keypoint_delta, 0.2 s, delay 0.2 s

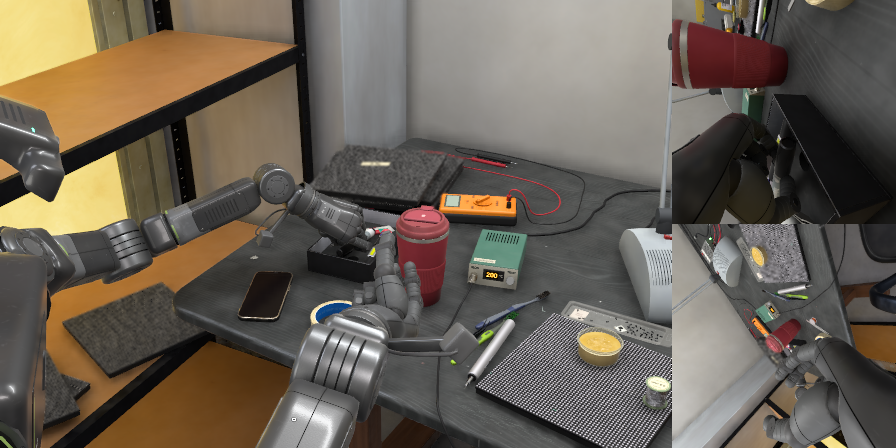R 48 434 740, 9 -38 92, 30 89 34, 40, tips 15 19 125, 24 75 125, 6 74 125, -10 40 66, -22 39 59. L 7 760 1348, 34 78 53, -84 -1 55, 5, tips 18 -32 107, 18 -59 108, 7 -45 63, -10 -43 56, -22 -42 51. Camera 1546, -2 46 89, 100 4 0

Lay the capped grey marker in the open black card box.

R500500500500500500500500500t500500500i500500500m500500500r500500500l500500500 L500516499505500498497500503t500498499i501507496m500500500r500500500l500500500
